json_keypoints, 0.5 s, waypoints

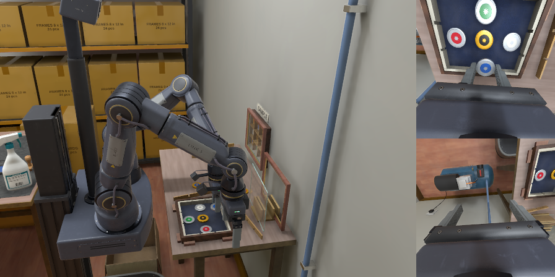R 399 -380 202, 0 0 -100, 0 100 0, 110. L 423 -71 62, 0 0 -100, 1 100 0, 42. Base. Camera 179 -1153 876, 17 89 -43, 98 -18 1
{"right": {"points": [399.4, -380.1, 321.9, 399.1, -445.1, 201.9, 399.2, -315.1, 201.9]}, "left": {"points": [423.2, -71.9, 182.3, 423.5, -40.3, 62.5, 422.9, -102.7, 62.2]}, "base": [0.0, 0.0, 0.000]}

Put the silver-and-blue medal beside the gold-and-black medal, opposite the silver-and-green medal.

{"right": {"points": [399.2, -379.9, 321.8, 399.0, -445.0, 201.8, 399.2, -315.0, 201.7]}, "left": {"points": [422.0, -80.6, 167.3, 422.1, -54.2, 47.3, 422.3, -106.8, 47.3]}}
